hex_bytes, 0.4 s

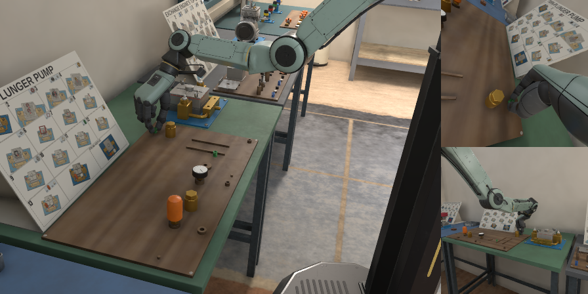R -165 630 1256, 0 100 0, -72 0 -69, 0, tips 19 43 148, 22 69 150, 8 52 85, -13 49 76. Base. Camera 1458, 3 48 88, 100 -6 0

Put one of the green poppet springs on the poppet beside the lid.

80080075A800800800FFF8008008008008008008018007C080080D7D1800800800
